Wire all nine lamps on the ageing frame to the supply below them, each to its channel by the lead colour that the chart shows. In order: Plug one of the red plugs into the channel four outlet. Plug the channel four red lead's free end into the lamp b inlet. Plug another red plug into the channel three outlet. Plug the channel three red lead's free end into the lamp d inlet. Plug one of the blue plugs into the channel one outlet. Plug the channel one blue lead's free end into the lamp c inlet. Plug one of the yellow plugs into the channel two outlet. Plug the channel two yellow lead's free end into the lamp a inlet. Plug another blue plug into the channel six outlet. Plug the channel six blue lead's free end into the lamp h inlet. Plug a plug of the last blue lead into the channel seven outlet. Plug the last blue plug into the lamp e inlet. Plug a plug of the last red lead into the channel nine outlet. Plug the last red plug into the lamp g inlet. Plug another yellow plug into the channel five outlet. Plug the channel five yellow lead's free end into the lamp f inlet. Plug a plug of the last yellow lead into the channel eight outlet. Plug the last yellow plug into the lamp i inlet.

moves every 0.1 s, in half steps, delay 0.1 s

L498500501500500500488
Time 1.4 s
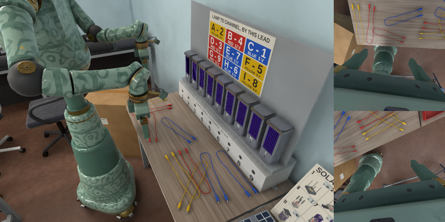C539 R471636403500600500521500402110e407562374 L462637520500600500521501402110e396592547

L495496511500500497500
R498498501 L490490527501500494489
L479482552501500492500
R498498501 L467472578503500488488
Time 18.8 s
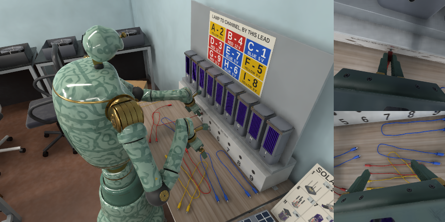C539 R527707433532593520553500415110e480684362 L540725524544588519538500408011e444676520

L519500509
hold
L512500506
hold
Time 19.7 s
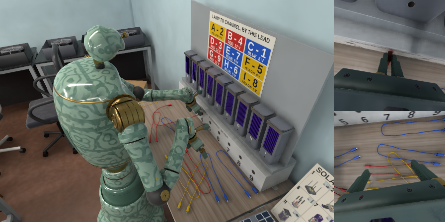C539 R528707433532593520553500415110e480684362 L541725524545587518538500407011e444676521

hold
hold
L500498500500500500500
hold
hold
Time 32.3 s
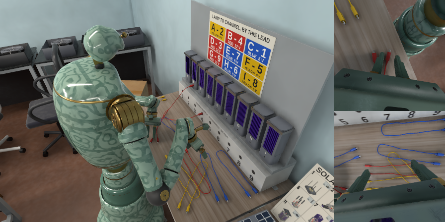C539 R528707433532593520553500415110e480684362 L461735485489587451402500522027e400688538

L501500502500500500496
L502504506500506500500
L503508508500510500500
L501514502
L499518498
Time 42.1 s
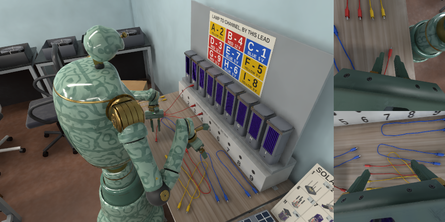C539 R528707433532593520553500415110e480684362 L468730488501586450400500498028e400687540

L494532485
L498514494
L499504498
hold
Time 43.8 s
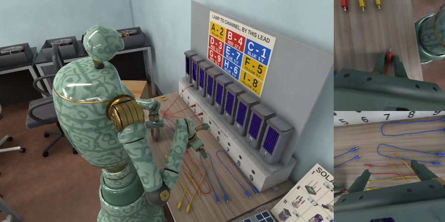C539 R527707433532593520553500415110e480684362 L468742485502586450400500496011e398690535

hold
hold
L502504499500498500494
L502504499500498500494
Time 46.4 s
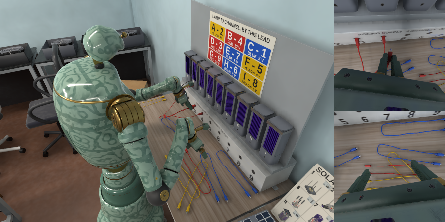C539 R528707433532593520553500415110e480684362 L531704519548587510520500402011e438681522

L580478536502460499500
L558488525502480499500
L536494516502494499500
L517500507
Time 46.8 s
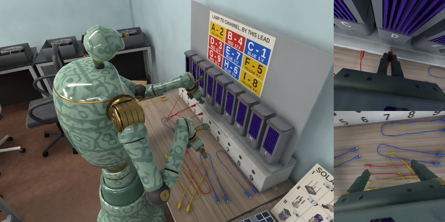C539 R528707433532593520553500415110e480684362 L544701525546587519538500408011e448672520

hold
hold
hold
L504498502
L508498504
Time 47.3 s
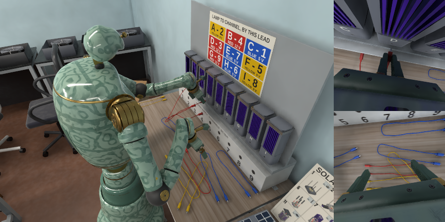C539 R528707433532593520553500415110e480684362 L545701526546587519538500407011e450671520

L511498505
L512498506
L512500506
L514498505
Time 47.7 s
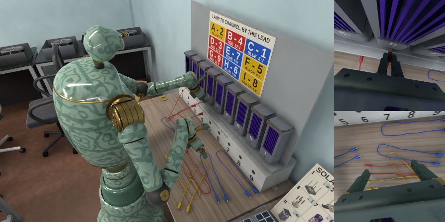C539 R528707433532593520553500415110e480684362 L548701527546587519538500407011e452668520

L512498503
L514498505
L516498505
L517498507
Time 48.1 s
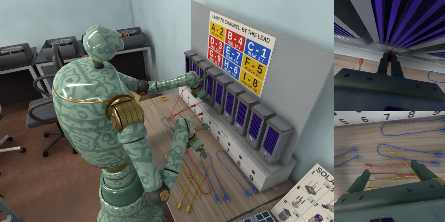C539 R527707433532593520553500415110e480684362 L550701528545587519538500407011e454665520

L517498507
hold
hold
hold
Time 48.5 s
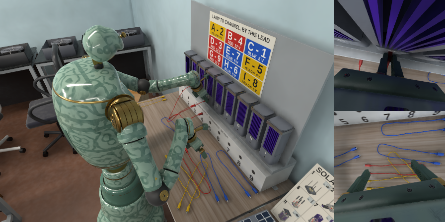C539 R527707433532593520553500415110e480684362 L551701528545587519538500407011e455664520

L503498500
L496498498
L494498499500500497500
hold
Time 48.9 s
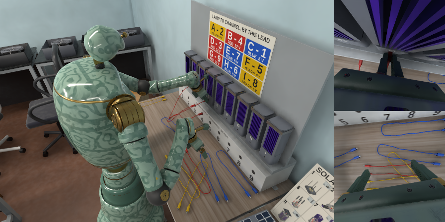C539 R528707433532593520553500415110e480684362 L551701528546587519538500408011e454666520

L496498498
hold
L497498500500500500500
hold
hold
L497498500
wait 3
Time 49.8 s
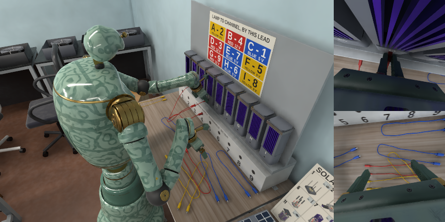C539 R528707433532593520553500415110e480684362 L551701528547586519538500408011e454666520

hold
L497498500500500500516
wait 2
L500500500
L500500500
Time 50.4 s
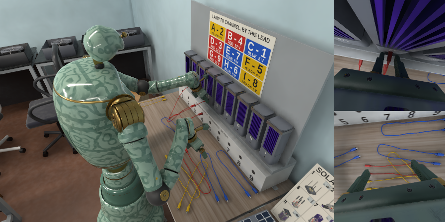C539 R528707433532593520553500415110e480684362 L550701528547586519538500407027e454666520

L492494496
L480486492
L461482484500504500500
L440478472500510500500
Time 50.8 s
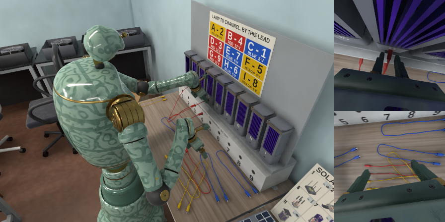C539 R528707433532593520553500415110e480684362 L549699527547586519538500407027e453668520

L426490460501526502500
L420510447501546502500
L425534438501564502500
L436550432498572501500
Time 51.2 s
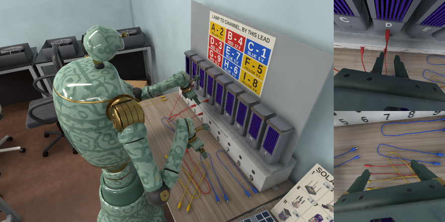C539 R528707433532593520553500415110e480684362 L532699517550586507513501401027e437682521

L457562430498576501500
L479572426500578500500
L490580425500576500500
L494584427500574500500
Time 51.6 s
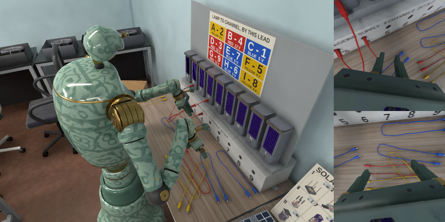C539 R528707433532593520553500415110e480684362 L525710503547586483465501406027e431684524

L499582437500564500500
L502580449500548500500
L504566465500528500500
L506546481500512500500
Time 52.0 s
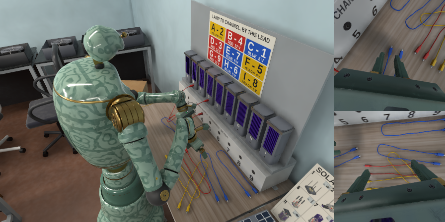C539 R528707433532593520553500415110e480684362 L525730489533587463425500433027e436682521

L504524492
L502508496
L499502498
hold
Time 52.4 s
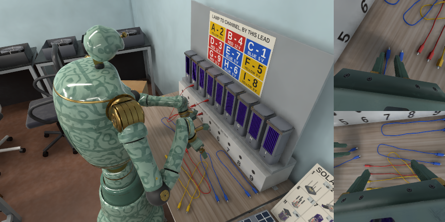C539 R528707433532593520553500415110e480684362 L526735487532587462423500436027e437682519

L500500500499500498497
L502508499
L503520500
L504526499
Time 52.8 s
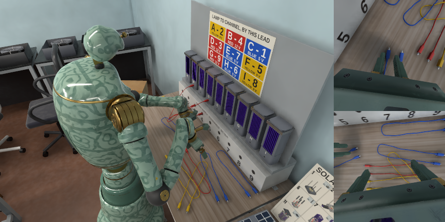C539 R528707433532593520553500415110e480684362 L526736487533586462423501436024e437682519

L503526498
L502522496
L500516497
L502508499
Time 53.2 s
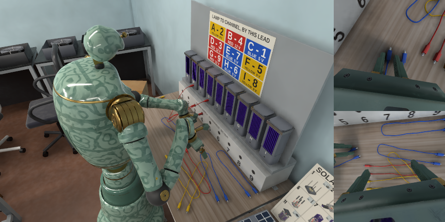C539 R528707433532593520553500415110e480684362 L527742487533586462423500436024e438682517

L500502500
hold
L500502500501498502485
hold
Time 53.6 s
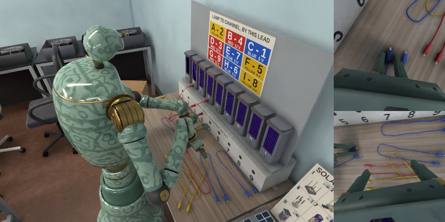C539 R528707433532593520553500415110e480684362 L527742487533586462423500436024e439682517

L501502502500500500500
hold
hold
L500502500500500500494
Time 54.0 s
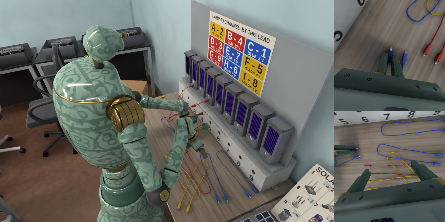C539 R528707433532593520553500415110e480684362 L527742487532587462423500436011e439682517

L500502500500500500494
L500502500500500500495
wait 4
L500486500
L500468503500498500500
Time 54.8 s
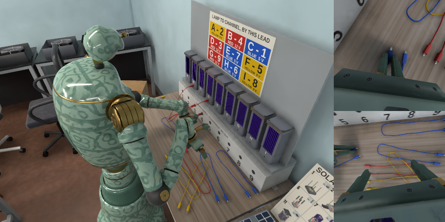C539 R528707433532593520553500415110e480684362 L527742487532587462423500436011e439682517

L493442515500492500500
L485422531500486500500
L474412556500476500500
L466408576500466500500
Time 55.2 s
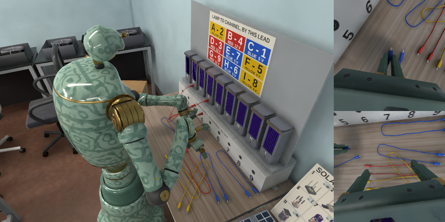C539 R528707433532593520553500415110e480684362 L525728491535587465429500430011e433683524

L462412587498462501500
L458422592498460501500
L457442600498460501500e452500547
L455464612501460502500e447500543
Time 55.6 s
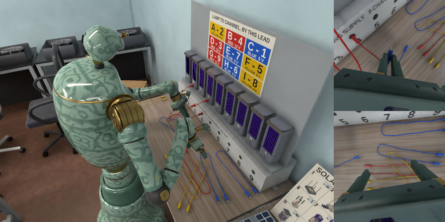C539 R528707433532593520553500415110e480684362 L516710510544586476452500412011e422684535

L454484620501460502500e442500542
L451496624500458500500e438498540
L450500625500458500500e437496536
L451502627500460500500e442492532
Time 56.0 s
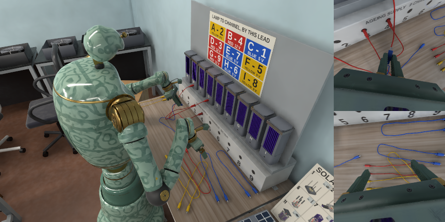C539 R528707433532593520553500415110e480684362 L506707536549586490480500402011e409684544

L458506626500460500500e454490528
L470514625501458502500e468490521
L486526624501458502500e489492513
L500536623501460502500
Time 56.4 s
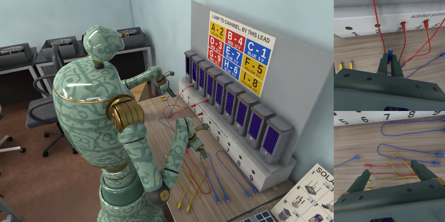C539 R528707433532593520553500415110e480684362 L498709563550587505511500401011e402681549

L514542615502464499500
L524542601502468499500
L533540573503478500500
L539538543503490500500
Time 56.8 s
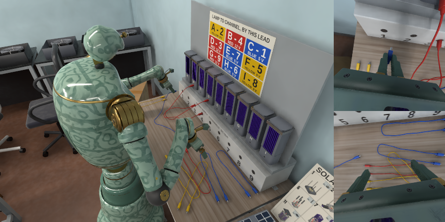C539 R528707433532593520553500415110e480684362 L500717584547587516533499406011e408680550

L531532522502496499500
L517522507
L507510500
L503502498
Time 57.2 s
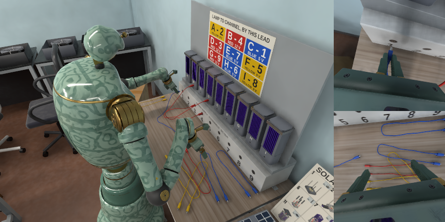C539 R528707433532593520553500415110e480684362 L506725591546587519538500408011e416678549

hold
hold
hold
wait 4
L506496501500500503500
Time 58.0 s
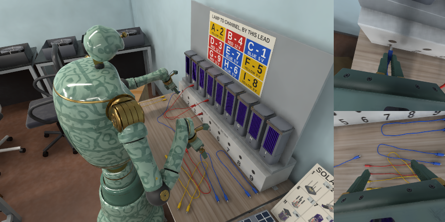C539 R528707433532593520553500415110e480684362 L507725591546586519538500407011e416678549

L511494505
L514496505500500503500
L512500506
L512498506
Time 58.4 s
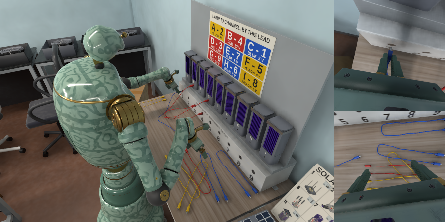C539 R528707433532593520553500415110e480684362 L509724592545587519538500407011e419676549

L512498503
L512498503
L516498505
L517498507
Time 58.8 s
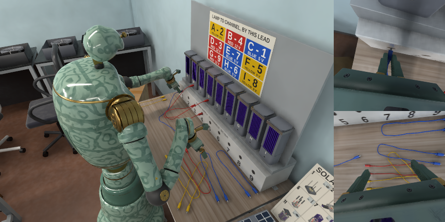C539 R527707433532593520553500415110e480684362 L511724593544588518538500407011e422675549

L517498507
L517498507
hold
hold
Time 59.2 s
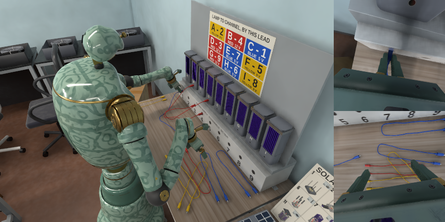C539 R527707433532593520553500415110e480684362 L512724593543588518538500407011e425673549

hold
L503496500
L497496500
L496496498
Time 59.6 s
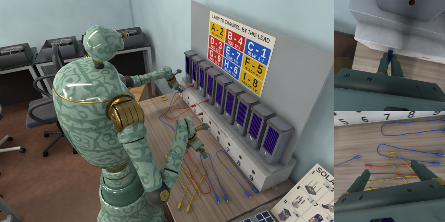C539 R528707433532593520553500415110e480684362 L512724593544588518538500408011e424674549

hold
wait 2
L499498498
hold
hold
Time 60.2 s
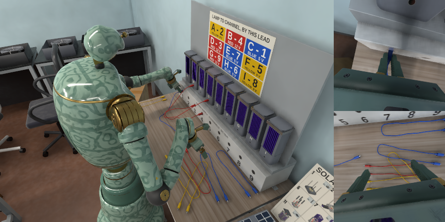C539 R528707433532593520553500415110e480684362 L512724593545588519538500408011e423674549

L497498500
L500498500
hold
hold
hold
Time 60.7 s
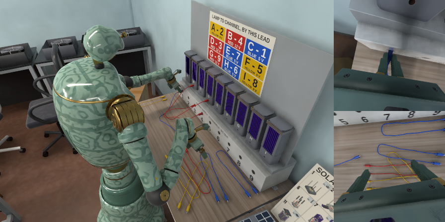C539 R528707433532593520553500415110e480684362 L512724593545588519538500407011e424674549

L499498498500500500517
hold
hold
L498500501
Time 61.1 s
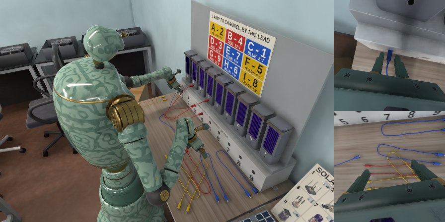C539 R528707433532593520553500415110e480684362 L512724593545588519538500407028e424674549

L497498500
L489492495
L477484489
L458472476500502500500
L448462459500508500500
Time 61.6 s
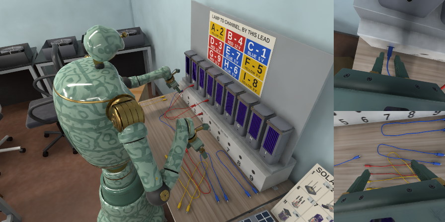C539 R528707433532593520553500415110e480684362 L507721590545587519537500407028e417677550

L452458431500518500500
L462458407499528498500
L474460388497536500500
L486462379498540501500
